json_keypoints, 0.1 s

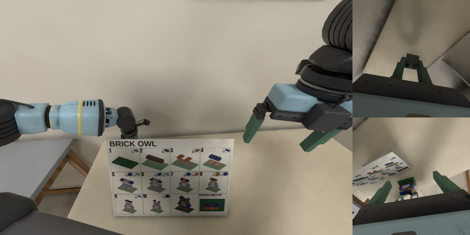R 397 -171 359, 0 0 -100, 0 -100 0, 110. L 505 285 51, 0 0 -100, -78 -62 0, 31. Base. Camera 194 17 567, 74 14 -65, 19 -98 0
{"right": {"points": [397.5, -170.5, 479.1, 397.3, -105.6, 359.1, 397.4, -235.6, 359.2]}, "left": {"points": [504.6, 285.2, 171.4, 485.4, 268.9, 51.4, 525.0, 300.5, 51.4]}, "base": [0.0, 0.0, 0.000]}

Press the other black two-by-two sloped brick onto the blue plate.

{"right": {"points": [397.4, -170.9, 479.1, 397.3, -106.0, 359.1, 397.4, -236.0, 359.1]}, "left": {"points": [501.2, 261.2, 227.4, 485.4, 248.5, 107.4, 518.1, 272.8, 107.4]}}
